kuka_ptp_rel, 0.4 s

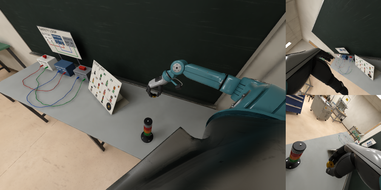R joints 3 63 -11 99 85 -56 -40, 396 -383 310, 0 -1 -100, 70 72 0, 19, tips 15 28 124, 24 62 125, 7 63 126. L joints 159 -25 -81 11 93 -107 38, 343 -67 979, 21 -1 -98, -98 0 -21, 96, tips 15 12 123, 21 -106 124, 4 -106 125. Torso joints 572. Base. Camera 76 -48 827, 52 -41 -75, -61 -79 0

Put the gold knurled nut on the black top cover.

R: PTP_REL {A1 -5.70, A2 -0.67, A3 -2.70, A4 8.55, A5 0.65, A6 -0.17, A7 -9.89}
R: GRIP(4.6)
L: PTP_REL {A1 -0.03, A2 0.04, A3 0.00, A4 0.08, A5 0.00, A6 0.03, A7 0.04}
